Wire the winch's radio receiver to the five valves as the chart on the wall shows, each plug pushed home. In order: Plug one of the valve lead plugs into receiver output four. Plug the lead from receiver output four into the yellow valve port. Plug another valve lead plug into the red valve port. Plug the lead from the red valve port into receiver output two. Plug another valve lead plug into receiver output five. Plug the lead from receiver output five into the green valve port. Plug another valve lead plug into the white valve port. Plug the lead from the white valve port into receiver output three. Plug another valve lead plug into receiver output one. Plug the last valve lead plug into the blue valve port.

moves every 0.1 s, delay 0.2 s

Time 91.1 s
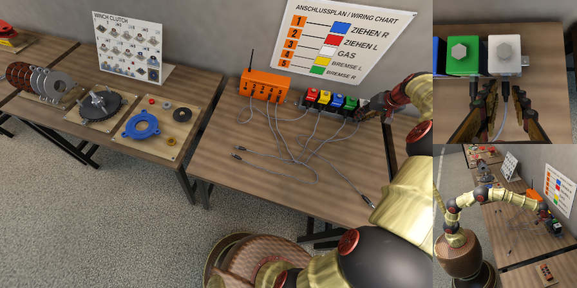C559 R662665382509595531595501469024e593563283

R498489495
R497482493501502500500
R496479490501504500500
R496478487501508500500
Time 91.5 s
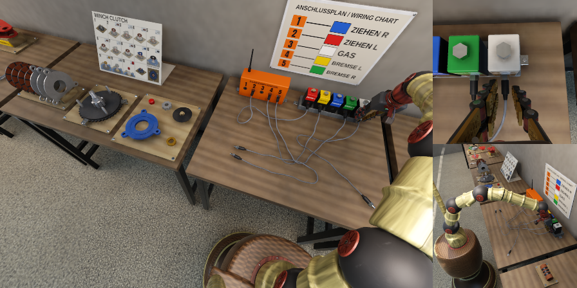C559 R661663382509595531595501469025e592562282

R495481484501513499500
R495485481502516499500
R494488479502518499500
R494491478502519499500
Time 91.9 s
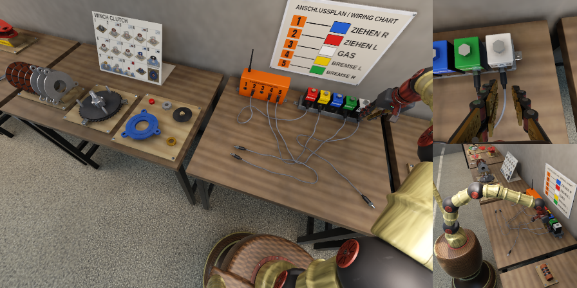C559 R660655377513594532591502458025e587555276

R494493478502519498500
R494496477501518498500
R494497476501518499500
R495498476501519499500
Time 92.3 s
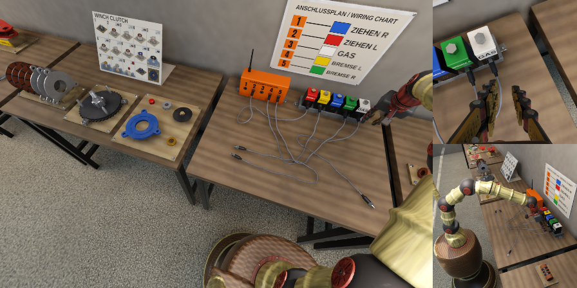C559 R658651368524592530575502434025e580549269

R495499475501519498500
R495499476500519498500
R494499476500519499500
R494500476500519499500
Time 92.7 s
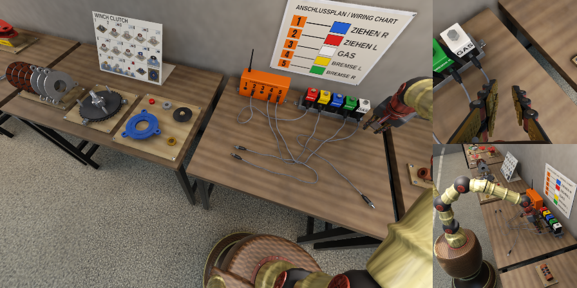C559 R656651357534591523554501416025e574545263

R494500476500519499500
R494500475500518499500
R494499476500518500500
R494499475500519500500
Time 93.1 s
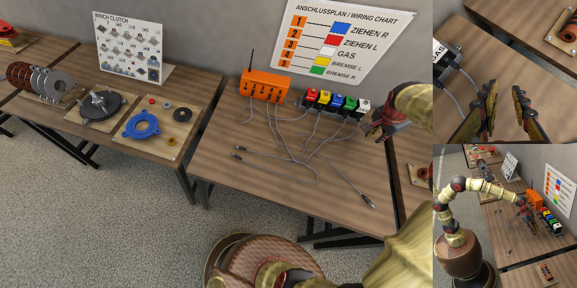C559 R654652347541590513528501404025e570544260

R495500476499519500500
R495500476499519501500
R494500476500519502500
R494500475500519503500
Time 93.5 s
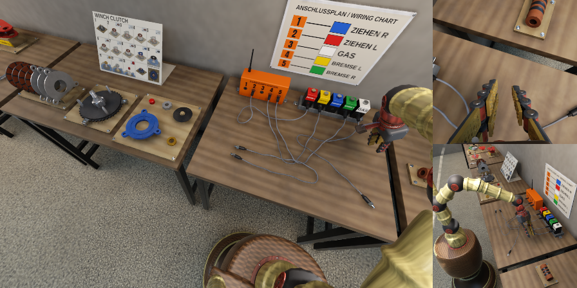C559 R651652337544590501501501400025e568543257

R494499475500519503500
R494499476500518503500
R494500476501518503500
R494500476501519503500
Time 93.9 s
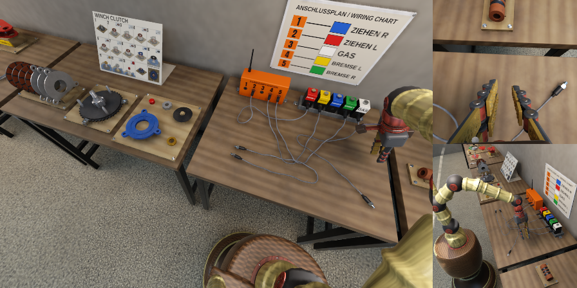C559 R649652326539591489472500404025e567543256

R493500475501519502500
R494500476500518502500
R494500476500518502500
R494500476501519502500
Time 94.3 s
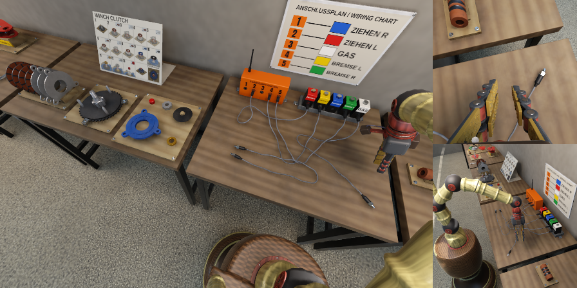C559 R646653316531593481447500415025e567542253

R494501476501519501500
R494502476500519501500
R494503476500518501500
R494506480500517500500
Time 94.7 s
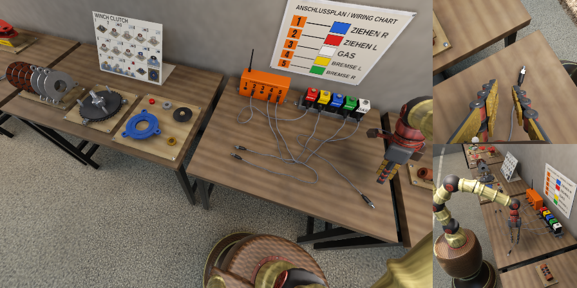C559 R644653306523594474425500433025e567541251

R495509483499516500500
R497509489499512500500
R499508496500508500500
Re504510503
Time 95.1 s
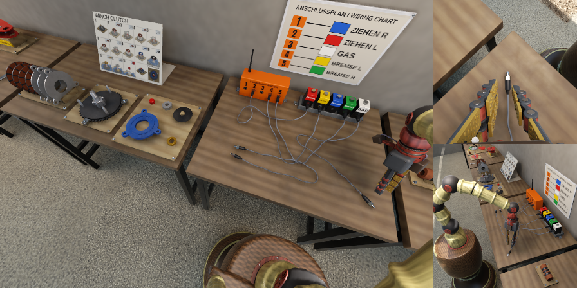C559 R641657298515594469411499455025e569542250

hold
R499498499
hold
hold
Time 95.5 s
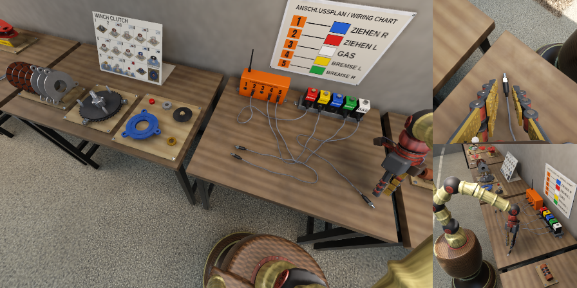C559 R641659297512594468408499462025e569543251

hold
hold
R500499499
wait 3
R499502499500499500500
R499507499500498500500
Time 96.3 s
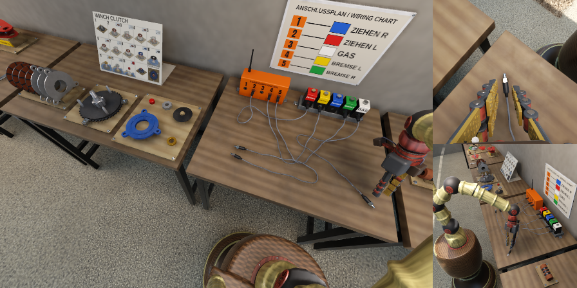C559 R641659297513594468408499462024e570543251

R499515499500496500500
R499522499500495500500
R499525498
R499524498500498500500
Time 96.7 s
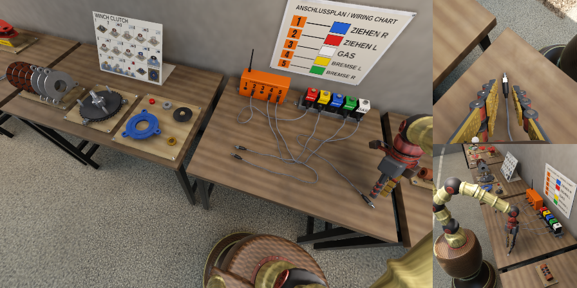C559 R641664296514594468409499458025e570544252

R499519499
R499513500
R499508499
R499505499
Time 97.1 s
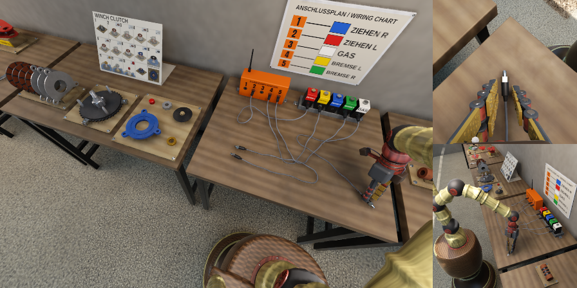C559 R641675296514594468410499455025e573547254

hold
R499501499
hold
R499501499500500500475
